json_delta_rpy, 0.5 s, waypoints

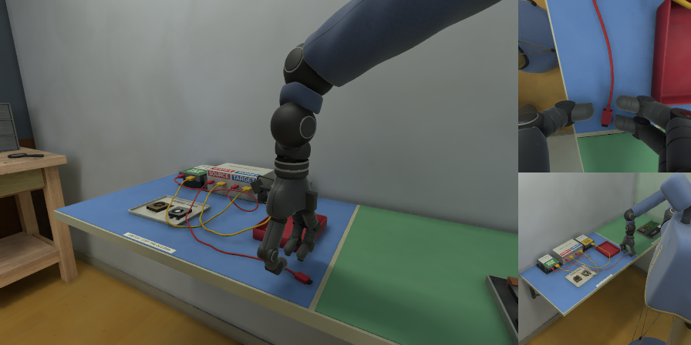R 360 -545 33, 1 -2 -100, 78 -63 2, 27, tips 0 -26 159, 15 24 161, -15 24 160. Base. Camera -88 -477 332, 97 -2 -26, -1 -100 2

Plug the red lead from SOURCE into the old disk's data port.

{"arm": {"position": {"x": 3.5, "y": -8.4, "z": -30.9}, "rotation": {"roll": 0.2, "pitch": -0.1, "yaw": 6.2}, "thumb": {"thumb_x": 0.0, "thumb_y": 0.1, "thumb_z": 0.1}, "index": {"index_x": 0.0, "index_y": 0.0, "index_z": 0.2}, "middle": {"middle_x": 0.0, "middle_y": -0.1, "middle_z": 0.1}}}
